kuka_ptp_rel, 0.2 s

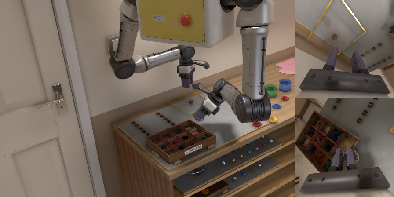R joints -12 8 -44 97 41 -78 106, 142 61 94, -39 57 -73, 90 41 -16, 13. L joints -4 28 -26 112 23 -95 -45, 329 234 150, 0 0 -100, -98 -21 0, 40. Torso joints 603. Base. Camera -1022 -697 864, 67 60 -43, 63 -77 -11

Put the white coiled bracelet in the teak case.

R: PTP_REL {A1 -3.32, A2 -2.15, A3 -2.53, A4 -0.93, A5 -3.44, A6 1.34, A7 2.11}
R: GRIP(6.6)
